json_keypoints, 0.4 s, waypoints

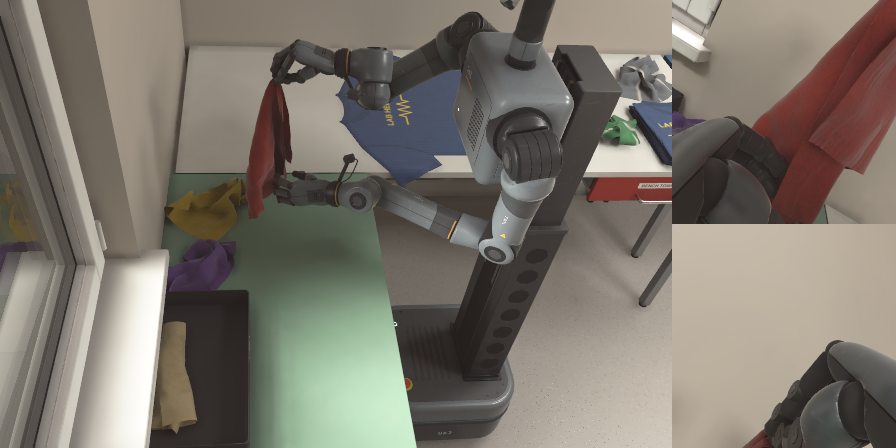R 566 -68 1284, 69 -18 -70, 68 -18 71, 0, tips 14 41 123, 23 45 123, 6 54 125, -13 48 121. L 538 -70 981, 41 -84 -34, -90 -44 -1, 32, tips 17 -23 123, 26 -71 125, 6 -71 124, -15 -71 121. Base. Camera 612 1204 2133, -11 -69 -72, -99 8 8
{"right": {"points": [483.6, -46.7, 1368.4, 559.3, -66.0, 1276.8, 573.0, -69.5, 1291.0], "thumb": [13.6, 40.8, 123.4], "index": [23.3, 44.5, 122.8], "middle": [5.6, 53.9, 125.3], "ring": [-12.6, 47.7, 121.3]}, "left": {"points": [488.7, 31.1, 1022.3, 515.0, -81.4, 980.9, 561.9, -58.6, 981.4], "thumb": [17.1, -22.5, 123.3], "index": [25.7, -71.0, 124.8], "middle": [5.6, -71.4, 124.4], "ring": [-14.8, -71.3, 121.1]}, "base": [0.0, 0.0, 0.000]}

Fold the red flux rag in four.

{"right": {"points": [483.5, -46.7, 1368.5, 559.1, -65.9, 1276.8, 573.0, -69.5, 1291.2], "thumb": [21.0, 71.9, 108.4], "index": [21.7, 30.8, 115.7], "middle": [5.6, 41.4, 119.2], "ring": [-12.6, 48.0, 121.3]}, "left": {"points": [490.9, 26.4, 1020.2, 517.2, -86.1, 978.8, 564.0, -63.3, 979.2], "thumb": [16.6, -22.4, 123.5], "index": [25.8, -70.5, 124.9], "ring": [-15.1, -71.2, 121.2]}}
